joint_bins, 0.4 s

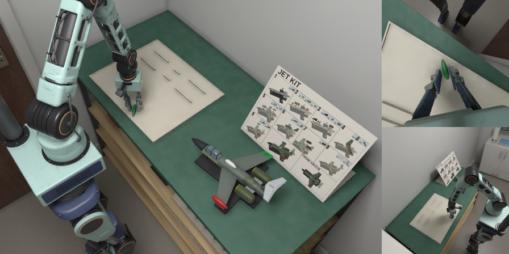R joints -27 39 0 127 1 14 -24, 364 164 29, 0 0 -100, -75 66 0, 25. Torso joints 455. Base. Camera -74 -754 1203, 38 47 -80, 78 -62 0

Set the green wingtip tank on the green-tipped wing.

128 128 128 128 128 128 128 22 128 128 128 128
